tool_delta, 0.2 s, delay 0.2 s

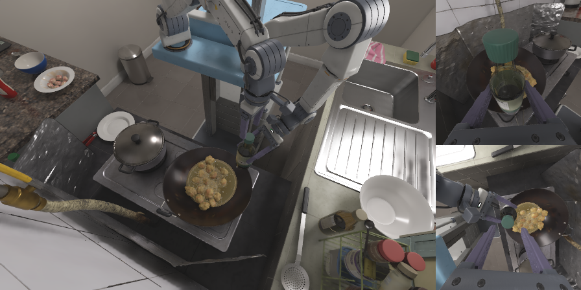R 96 505 358, 1 100 1, -67 2 -74, 56. L 98 658 355, -76 56 -33, -40 1 92, 64. Camera 1674, 0 86 51, 100 1 0

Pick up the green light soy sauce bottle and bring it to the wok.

R504500502498501501500 L501501500500500500490
